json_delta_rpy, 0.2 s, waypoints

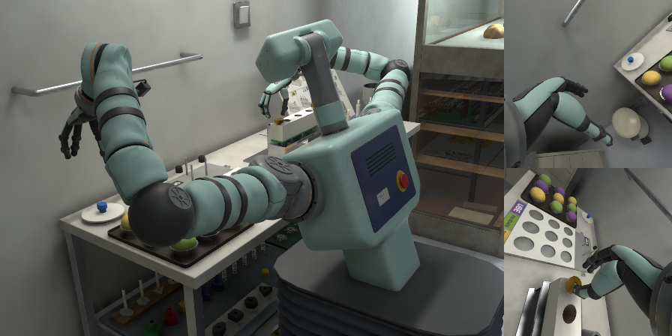R 474 -279 181, 1 0 -100, 54 84 1, 35, tips 13 17 104, 20 64 105, 5 64 105. L 419 421 272, 0 0 -100, -100 -9 0, 81, tips 13 10 103, 18 -89 104, 3 -90 105. Base. Camera -380 952 592, 57 -74 -37, -80 -60 -4

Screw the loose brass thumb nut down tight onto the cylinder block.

{"right": {"position": {"x": -4.6, "y": -7.9, "z": -11.5}, "rotation": {"roll": -0.1, "pitch": 0.2, "yaw": 0.0}, "grip": 0.39, "thumb": {"thumb_x": -0.5, "thumb_y": -0.4, "thumb_z": 0.2}, "index": {"index_x": 0.1, "index_y": -1.2, "index_z": 0.0}, "middle": {"middle_x": 0.0, "middle_y": -1.2, "middle_z": 0.6}}, "left": {"position": {"x": 0.0, "y": 0.1, "z": 0.0}}, "base": {"forward": 0.1, "left": -0.1, "turn_left": 0.0}}
